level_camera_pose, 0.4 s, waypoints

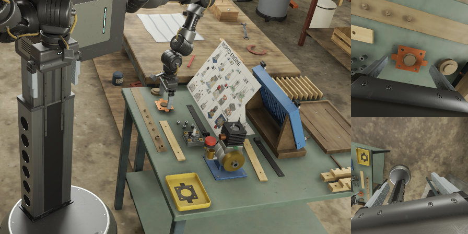R -209 696 1076, 0 100 0, -71 0 -70, 110. L 137 1237 1918, 0 100 0, -31 0 95, 110. Base. Camera 2086, 9 57 82, 99 -15 0
R448674519500600500429500430110 L534809729500600500469500595110 B500500500

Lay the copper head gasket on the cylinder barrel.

L534816729
